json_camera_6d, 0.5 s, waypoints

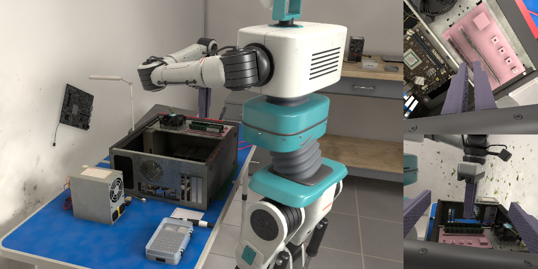R 115 -244 1632, -49 32 -81, -87 -19 45, 128. L 8 -77 1516, -4 92 39, 73 -24 64, 9. Base. Camera 739, 1 -93 -38
{"right": {"position": [0.115, -0.244, 1.632], "rotation": [0.013, -0.927, -0.375, -0.872, -0.193, 0.449], "gripper": 0.128}, "left": {"position": [0.008, -0.077, 1.516], "rotation": [-0.681, -0.312, 0.663, 0.731, -0.244, 0.637], "gripper": 0.009}, "base": [0.000, 0.000, 0.000]}

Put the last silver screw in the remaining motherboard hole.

{"right": {"position": [0.115, -0.244, 1.632], "rotation": [0.013, -0.927, -0.375, -0.872, -0.194, 0.450], "gripper": 0.128}, "left": {"position": [0.089, -0.062, 1.560], "rotation": [-0.928, -0.154, 0.340, 0.373, -0.344, 0.862], "gripper": 0.009}, "base": [0.000, 0.000, 0.000]}
